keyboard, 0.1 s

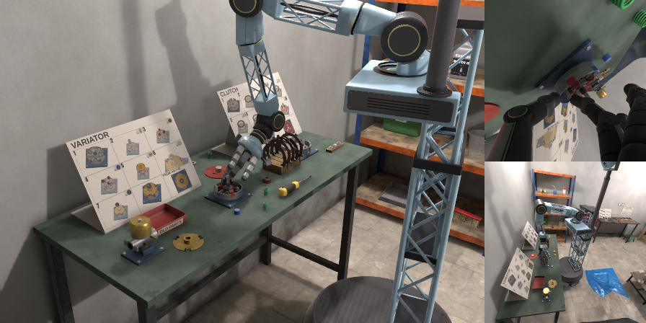R -49 777 1563, -56 56 -61, 31 -55 -78, 15, tips 0 -20 176, 30 109 168, 0 18 178, -30 110 168. Camera 832, 0 42 91, 100 0 0

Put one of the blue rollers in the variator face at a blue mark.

> x15 middle 0 1 1
